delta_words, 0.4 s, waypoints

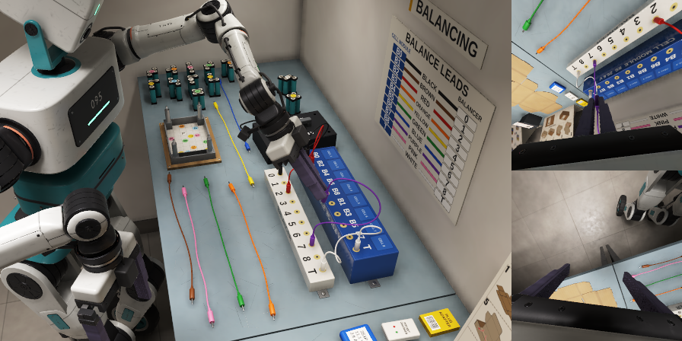R -222 789 550, 9 100 -3, 25 0 97, 128. L 146 774 886, 55 81 -21, 27 7 96, 11. Base. Camera 982, 0 63 78, 100 0 0

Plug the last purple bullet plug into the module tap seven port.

R right 0 L right 53 down 26 near 20 tipnear 2 ccw 6 tipright 8 close 9
